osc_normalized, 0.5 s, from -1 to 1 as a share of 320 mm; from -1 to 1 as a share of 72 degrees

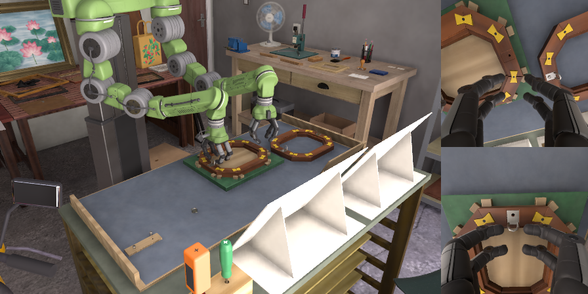R 494 -75 938, 0 0 -100, -95 33 0, 28, tips 19 -23 131, 18 21 131, -18 20 130, -18 -19 130. L 608 102 985, 0 -1 -100, 67 75 0, 32, tips 19 24 146, 18 -24 147, -18 -24 147, -18 24 147. Base. Camera 1144 -1113 1633, -46 76 -46, 86 51 -2

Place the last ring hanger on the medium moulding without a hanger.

[0.001, 0.002, 0.081, 0.000, 0.000, 0.000, 0.56, 0.000, 0.000, 0.000, 0.000, 0.000, 0.000, 0.000, 0.000, 0.000, 0.000, -0.004, -0.001, 0.000, 0.000, 0.000, 0.000, 0.000, 0.000, 0.49, 0.000, 0.000, 0.000, 0.000, 0.000, 0.000, 0.000, 0.000, 0.000, 0.000, 0.000, 0.000, 0.000, 0.000, 0.000]
